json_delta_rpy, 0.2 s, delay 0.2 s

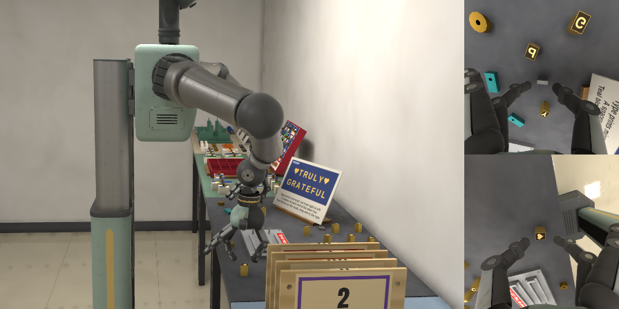R 258 -267 55, -5 1 -100, -98 21 5, 39, tips 0 -29 145, 23 102 129, 0 27 146, -23 102 129. L 377 350 43, -6 -1 -100, 98 21 -6, 34, tips 0 27 145, 23 -99 132, 0 -24 147, -23 -103 129. Base. Camera 52 -1687 611, 11 98 -19, 99 -11 2

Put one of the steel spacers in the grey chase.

{"right": {"grip": 0.30}, "left": {"position": {"x": 0.1, "y": 0.4, "z": -4.3}, "rotation": {"roll": 0.0, "pitch": 0.2, "yaw": -0.5}, "grip": 0.16, "thumb": {"thumb_x": 0.0, "thumb_y": -2.2, "thumb_z": 0.1}, "middle": {"middle_x": 0.0, "middle_y": 2.7, "middle_z": 0.0}}}
